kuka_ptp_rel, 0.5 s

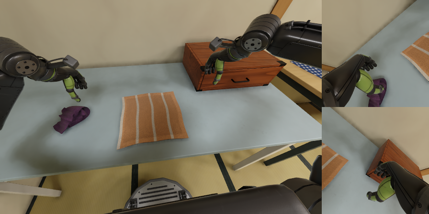R joints 129 64 -117 111 81 -66 49, 498 -293 170, 0 0 -100, 100 -1 0, 61, tips 15 9 124, 21 85 125, 4 85 125, -12 85 121, -27 87 110. L joints 61 51 -34 114 56 -101 41, 495 266 149, 0 1 -100, -100 0 0, 62, tips 15 -9 124, 21 -85 125, 4 -85 125, -13 -85 122, -28 -88 109. Torso joints 260. Base. Head -8 49. Camera 98 -11 466, 65 -9 -76, -14 -99 0

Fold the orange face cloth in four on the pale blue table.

R: PTP_REL {A1 -6.47, A2 -6.85, A3 -0.97, A4 8.95, A5 -10.66, A6 1.84, A7 19.01}
R: GRIP(61.2)
L: PTP_REL {A1 -4.14, A2 -5.91, A3 -5.80, A4 7.21, A5 -7.80, A6 -1.63, A7 9.87}
L: GRIP(62.0)
SET_base({forward 0.0, left -0.3, turn_left -0.01})
